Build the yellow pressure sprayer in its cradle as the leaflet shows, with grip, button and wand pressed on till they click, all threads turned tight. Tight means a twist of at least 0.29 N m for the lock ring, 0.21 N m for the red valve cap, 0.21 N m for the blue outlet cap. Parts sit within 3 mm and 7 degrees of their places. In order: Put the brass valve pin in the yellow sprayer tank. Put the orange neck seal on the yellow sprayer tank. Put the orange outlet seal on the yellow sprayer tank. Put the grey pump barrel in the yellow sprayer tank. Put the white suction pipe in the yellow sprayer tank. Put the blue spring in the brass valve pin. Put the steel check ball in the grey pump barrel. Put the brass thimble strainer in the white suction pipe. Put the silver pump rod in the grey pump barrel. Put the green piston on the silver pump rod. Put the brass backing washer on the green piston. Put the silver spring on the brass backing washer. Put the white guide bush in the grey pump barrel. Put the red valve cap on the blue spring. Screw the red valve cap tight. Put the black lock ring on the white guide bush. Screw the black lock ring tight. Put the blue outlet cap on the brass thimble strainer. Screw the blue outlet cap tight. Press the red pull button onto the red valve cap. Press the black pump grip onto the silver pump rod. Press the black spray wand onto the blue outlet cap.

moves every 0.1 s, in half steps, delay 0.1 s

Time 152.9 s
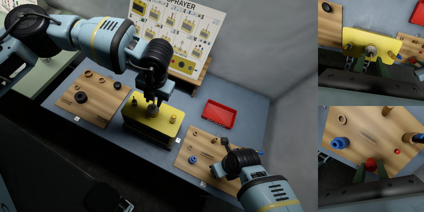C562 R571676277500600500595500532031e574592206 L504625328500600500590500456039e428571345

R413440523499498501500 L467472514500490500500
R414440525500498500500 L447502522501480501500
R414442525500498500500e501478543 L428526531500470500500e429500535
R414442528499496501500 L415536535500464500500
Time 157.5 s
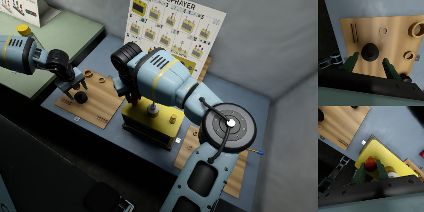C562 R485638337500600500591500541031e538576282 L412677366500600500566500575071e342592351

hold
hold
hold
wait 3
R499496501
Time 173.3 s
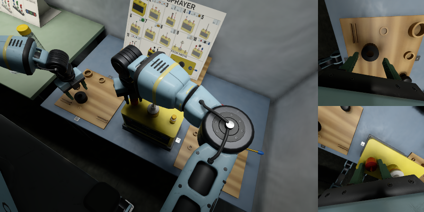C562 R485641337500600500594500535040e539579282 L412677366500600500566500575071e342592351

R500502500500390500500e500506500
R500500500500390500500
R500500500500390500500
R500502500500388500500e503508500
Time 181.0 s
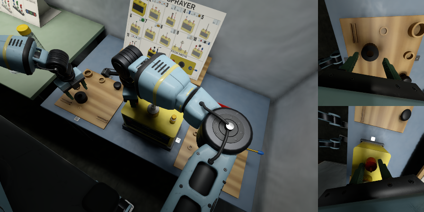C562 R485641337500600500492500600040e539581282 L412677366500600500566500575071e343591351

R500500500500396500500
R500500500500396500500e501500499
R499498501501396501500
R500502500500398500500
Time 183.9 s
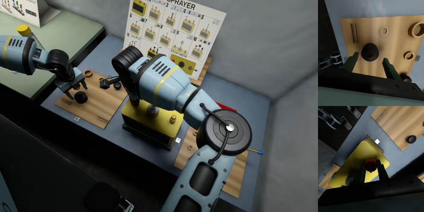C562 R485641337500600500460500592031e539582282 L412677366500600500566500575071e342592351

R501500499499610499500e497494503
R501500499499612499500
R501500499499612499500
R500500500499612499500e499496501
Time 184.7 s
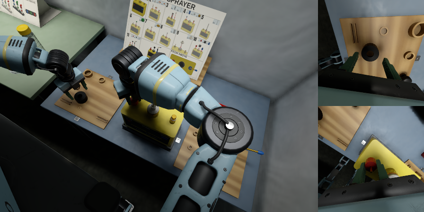C562 R485641337500600500595500532031e539580282 L412676366500600500566500575071e342592351

R501500499499612499500e499494501
R501500499500610500500
R501500499499610499500e499488499
R500500500499612499500
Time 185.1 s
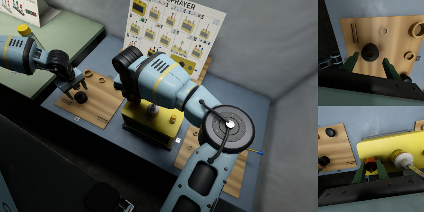C562 R485641337499600500588500452031e539578282 L411677366500600500566500575071e342592351

R500500500499612499500
R500500500499610499500e497488500
R501500499499610499500
R501500499499610499500
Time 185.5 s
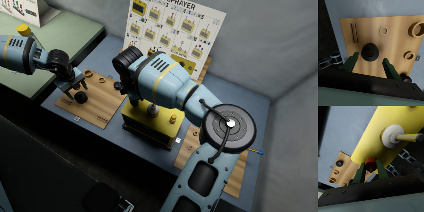C562 R485641337499600500534501406031e538576282 L412677366500600500566500575071e343591351

R501500499499604499510e496488501
R501500499499566499500
hold
R499500501500504500500
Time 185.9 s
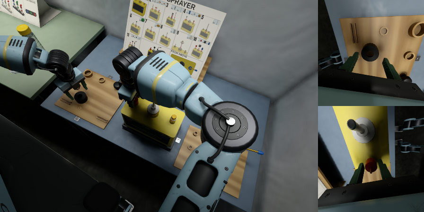C562 R485642337500600500457500410041e538574282 L412677366500600500566500575071e343592351

R499500501
R500500500
hold
hold
R500500500500454500500
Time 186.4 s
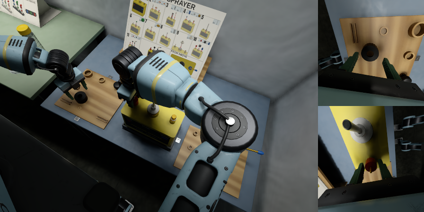C562 R485641337500600500455500411041e538574282 L412677366500600500566500575071e342592351

R500500500500408500500
R500500500500392500500e503510500
R500500500499390501500
R500500500499390501500e500504500
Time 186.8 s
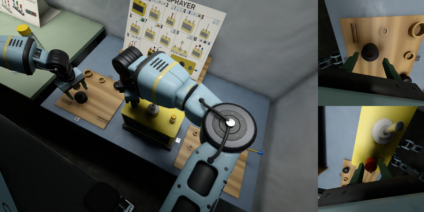C562 R485641337500600500517500402041e538576282 L412677366500600500566500575071e342592351

R500500500500388500500
R500500500500388500500
R499502499500390500500
R500500500500390500500e500502500
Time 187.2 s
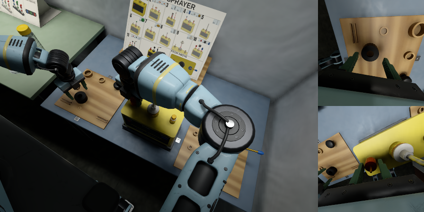C562 R485642337500600500579500438041e539578282 L412677366500600500566500575071e343591351

R500500500500388500500
R500500500500390500500
R500500500500390500500
R500500500500390500500e501506501
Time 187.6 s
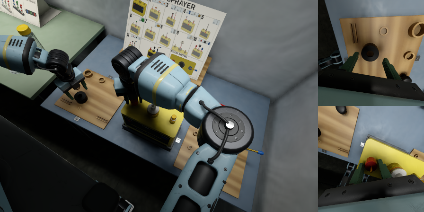C562 R485642337500600500597500526041e539580282 L412677366500600500566500575071e343591351

R500500500499390501500
R500500500499390501500e500502500
R500496503500388500500
R500502500500388500500
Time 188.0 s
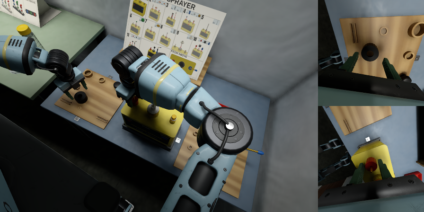C562 R485641337500600500547500588041e539581282 L412676366500600500566500575071e342592351

R500504500500390500500e501504499
R500500500500390500500
R500498500500388500500
R500502500500390500500
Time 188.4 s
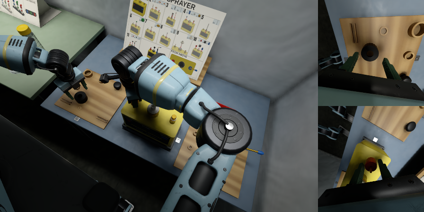C562 R485641337501600500467500594041e539582282 L412677366500600500566500575071e343591351

R500500500501390501500e503502500
R500500500500388500500
R500498500500388500500
R499498501499390501500e497500500
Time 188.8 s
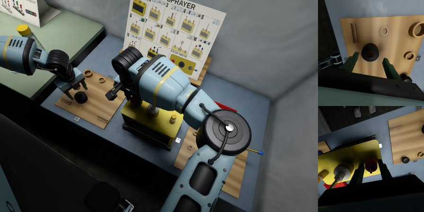C562 R485641337500600500408500539041e539583282 L412677366500600500566500575071e342592351

R500502500499390501500
R500500500500390500500
R501502499500396500500e503504500
R500498500501434501500
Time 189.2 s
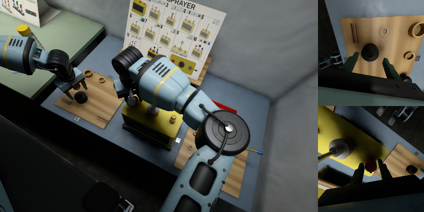C562 R485642337500600500405500469041e539584282 L412677366500600500566500575071e343591351

hold
hold
R500500500500500500460
hold
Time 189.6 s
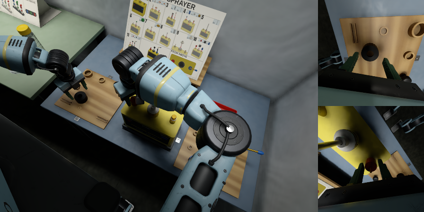C562 R485641337500600501418500443039e540584282 L412677366500600500566500575071e342592351

hold
hold
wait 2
R500500500500544500500
R500500500499588499500e497494500
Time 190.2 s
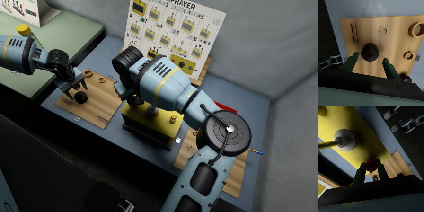C562 R485641337500600501416500446031e540584282 L412677366500600500566500575071e342592351

R500500500499604499500
R500500500500604500500
R500502500500606500500e499494501
R500502500499606499500
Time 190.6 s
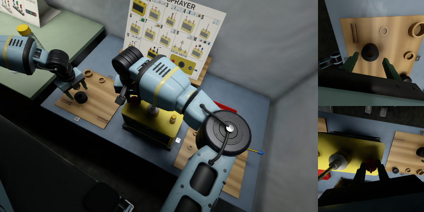C562 R485641337500600500402500519031e539584282 L412677366500600500566500575071e343591351

R500502500499606499500
R500502500499606499500
R500502500499604499500e499494501
R500502500499604499500
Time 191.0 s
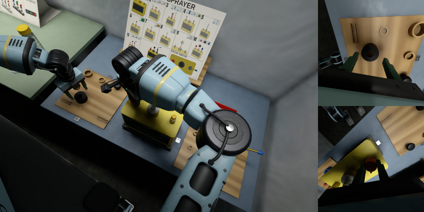C562 R485641337500600500444500583031e539583282 L412677366500600500566500575071e343592351

R500502500499606499500
R501502499499606499500e497490500
R501502499499606499500
R500502500499604499500
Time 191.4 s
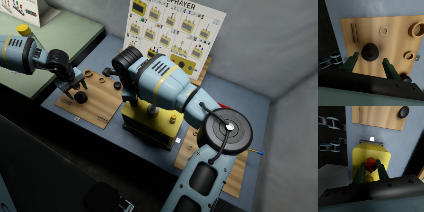C562 R485641337500600501509499600031e539582282 L412677366500600500566500575071e342592351

R500502500499604499500
R500502500499606499500e499494501
R500502500499606499500
R500502500500606500500e500494500
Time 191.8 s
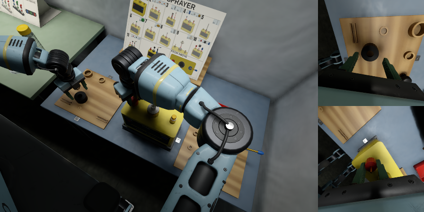C562 R485642337500600500583500556031e539581282 L412677366500600500566500575071e342592351

R500502500500604500500
R500502500500606500500e499490499
R500502500500606500500
R500502500500598500510
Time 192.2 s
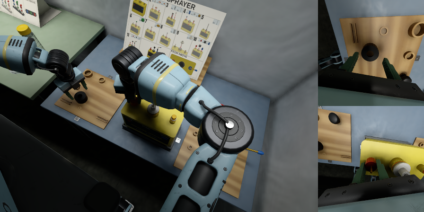C562 R485642337500600500598500481031e539579282 L412676366500600500566500575071e342592351

R500502500500562500509
hold
hold
R500498500500500500500
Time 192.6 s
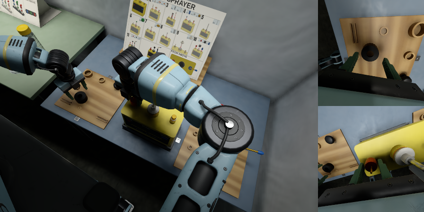C562 R485642337500600500585500447040e539579282 L412677366500600500566500575071e343592351

hold
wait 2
R500500500500466500500e500498500
R500500500500434500500
R500500500500420500500
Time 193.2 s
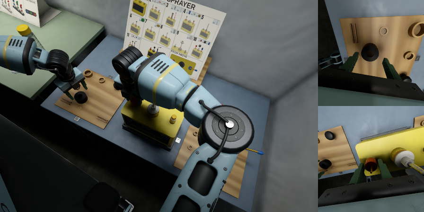C562 R485642337500600500589500455040e539579282 L412677366500600500566500575071e342592351

R500500500500426500500e500502500
R501500499500454500500
hold
R500500500500498500500
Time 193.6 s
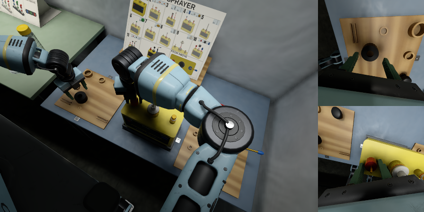C562 R485642337500600500600500503040e539579282 L412677366500600500566500575071e342592351

R500502500500500500460
hold
hold
hold
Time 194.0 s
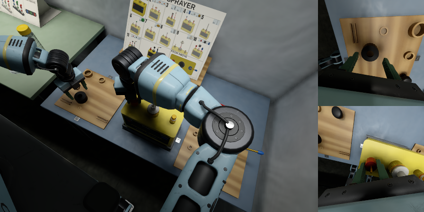C562 R485642337500600500600500504031e539580282 L412677366500600500566500575071e342592351

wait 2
R500500500500532500500
R500500500500564500500
R500500500500570500500e500496500
R500500500500560500500
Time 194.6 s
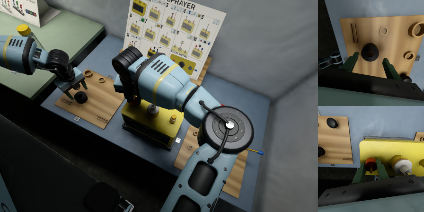C562 R485642337500600500597500474031e539580282 L412677366500600500566500575071e342592351

R500500500500556500500
R500500500500556500500e497490500
R500500500500556500500
R500500500500556500500
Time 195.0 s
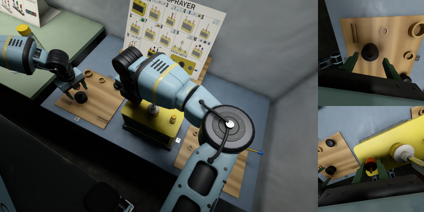C562 R485642337500600500577500436031e539578282 L412676366500600500566500575071e342592351

R500500500500556500500
R500500500500556500500
R500500500500556500500e500494500
R500500500500556500500
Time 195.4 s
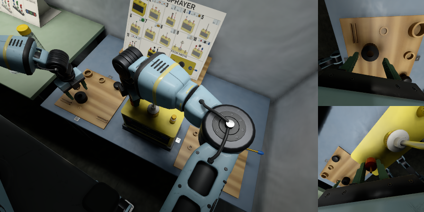C562 R485642337500600500544500410031e539578282 L412677366500600500566500575071e343591351

R500500500500556500500
R500500500500496500500 L500500500
hold
hold
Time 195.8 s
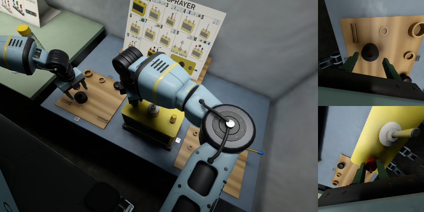C562 R485642337499600500530500405031e539578282 L412677366500600500566500575071e342592351

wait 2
R500500500500502500500
R500500500500506500500
R500500500500510500500
R500500500500508500500
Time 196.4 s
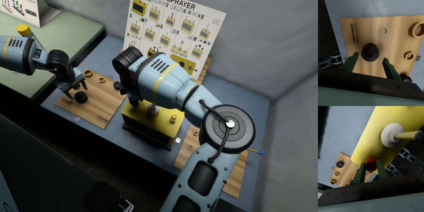C562 R485642337499600500530500405031e539578282 L412677366500600500566500575071e342592351

R500500500500506500500
hold
hold
L497510500
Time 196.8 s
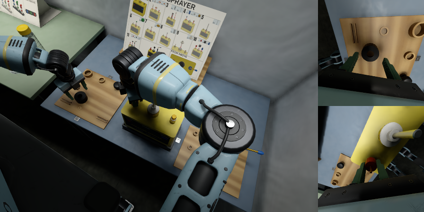C562 R485642337499600500528500404031e539578282 L412677366500600500566500575071e342592351

L496522498
L496532498
L499536499
L499532499
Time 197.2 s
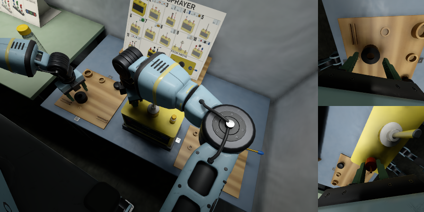C562 R485642337499600500527500404031e539578282 L411681366500600500566500575071e343594351

L500524500
hold
hold
L500500500
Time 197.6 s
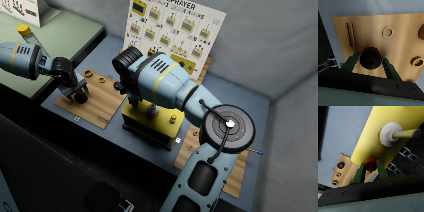C562 R485642337499600500527500404031e539578282 L411686366500600500566500575071e344596351

hold
hold
R500500500500502500512 L500500500500500500460
L500500500500500500460
L500500500500500500460
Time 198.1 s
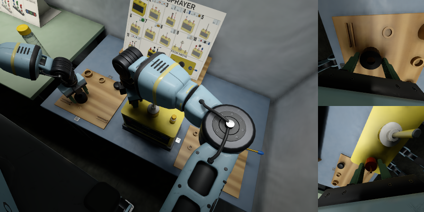C562 R485642337499600500527500404043e539578282 L411686366500600500566500575059e344596351

L500500500500500500490
L500500500500500500490
L500500500500500500490
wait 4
R500482500 L500482500
R500462500e497472497 L501462499
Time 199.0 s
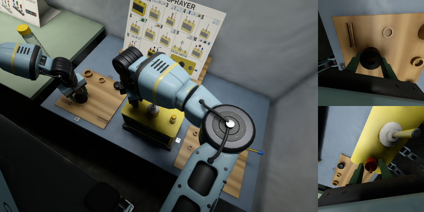C562 R485642337499600500526500403043e539578282 L411686366500600500566500575057e344596351

R501440499 L509436498
R502430496500498500503 L517418495
R511444485500494500500 L534412487
R520472468500486500500 L552414479499500501500e529466517
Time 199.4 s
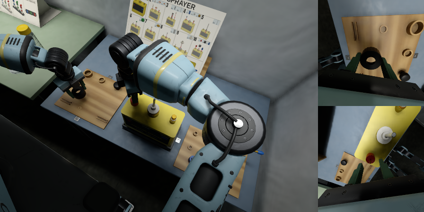C562 R485629336499600500527501404046e539571281 L413671365500600500566499575057e342591351

R535502446500472500500 L568424473e547466525
R545526428499460501500 L578434469e567470528
R553538419499452501500 L583442467
R554542414499448499500e565522435 L585446468
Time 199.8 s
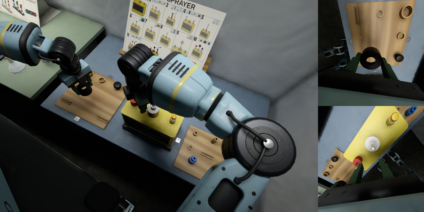C562 R493630323499600500549501413046e548571273 L429655359500600500566500575057e352585355

R556540416499448499500e561516427 L586446467500502500500
R561542419499448501500 L586446467
R568544426499448501500 L586446467
R575548434500448500500 L583448467
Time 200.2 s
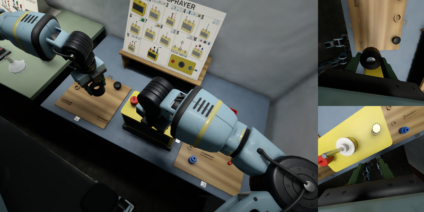C562 R506640306499600500579500438046e562576257 L447643352500600500567500575057e370577359

R581544447500448500500 L585444468
R587546455500448500500 L585446468
R593546466500446500500 L586446467
R597546473499446499500 L586446467
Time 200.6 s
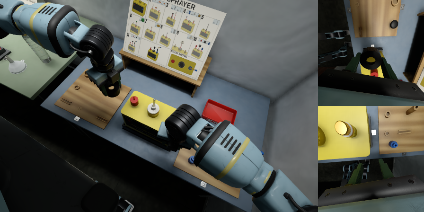C562 R524650294500600500596501473046e571583237 L466631344500600500567501575057e388572359

R597546479500448500500e514512433 L586446467500502500500
R591548481500450500500 L585446468e583466469
R574552486501460499500 L583446467
R553554489501472499500 L586442467
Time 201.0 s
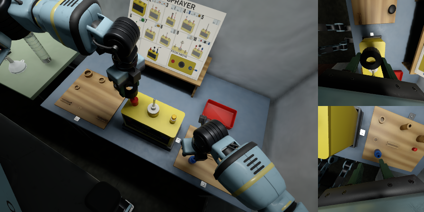C562 R544660289500600500599500510046e574587222 L484619337499600500567501574057e407567354

R527554494500486500500 L578454469
R510540499 L570460473
R500522500 L553484481
L536512486
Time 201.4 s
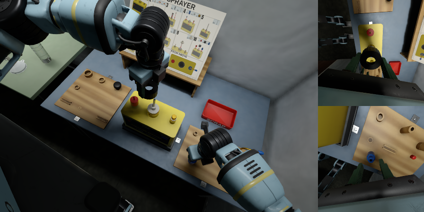C562 R550670288500600500598500520046e574591219 L501610330500600499567501574057e424562345

L517544492
L506564497
L500574500
L499572501
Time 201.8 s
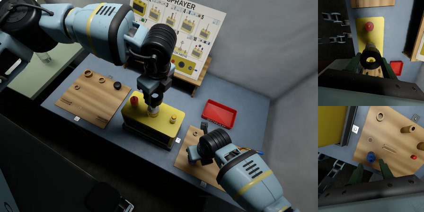C562 R550670288500600500598500519046e574591219 L504618329500600500567501574057e429566343

L500556500
L500538500
L500518500
hold
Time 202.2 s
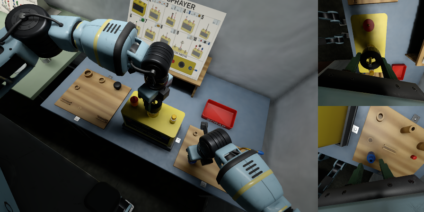C562 R550670288500600500598500519046e574591219 L504631329500600500567501574057e429572345

L500500500
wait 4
L499502499
L499506499
L499510499
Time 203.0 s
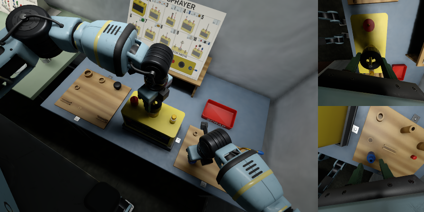C562 R550670288500600500598500519046e574591219 L504632329500600500567500574057e429573345

L497512497
L497510497
L499510499
L500510500
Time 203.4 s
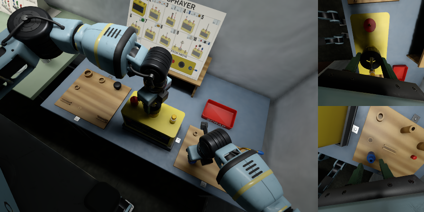C562 R550670288500600500598500519046e574591219 L504634328500600500567500574057e429574345

L500512500
L500512500
L500510500
L500510500
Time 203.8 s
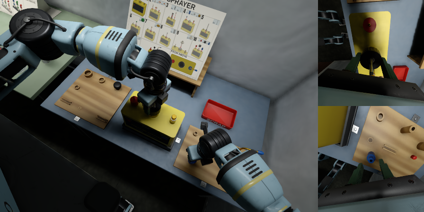C562 R550670288500600500598500519046e574591219 L504636328500600500567501574057e429575345

L500510500
L500512500
L500512500
L500500500
